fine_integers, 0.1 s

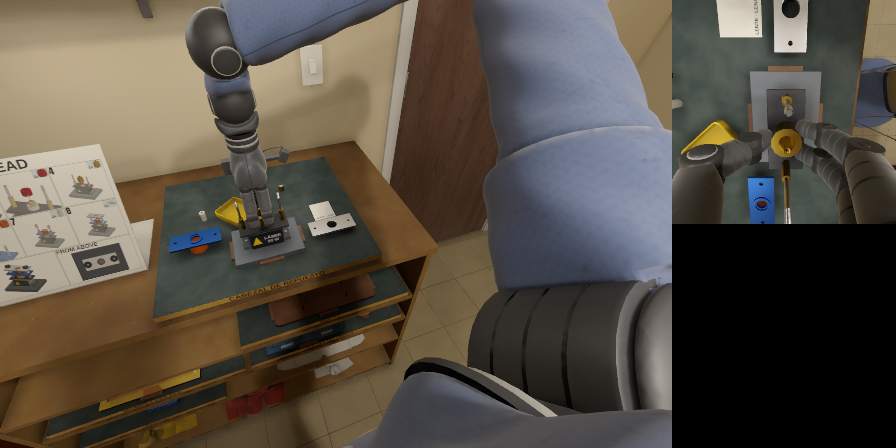R 642 -198 120, -1 0 -100, -95 32 0, 23, tips 0 -23 176, 15 23 178, -15 23 178. Base. Camera 123 -52 588, 58 -41 -70, -57 -82 0
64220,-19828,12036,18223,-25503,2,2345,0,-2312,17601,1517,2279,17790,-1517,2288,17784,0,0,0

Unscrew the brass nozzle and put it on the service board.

64213,-19734,12204,23129,-21158,5,877,0,-977,17083,1517,1071,17362,-1517,1138,17349,1,0,-5
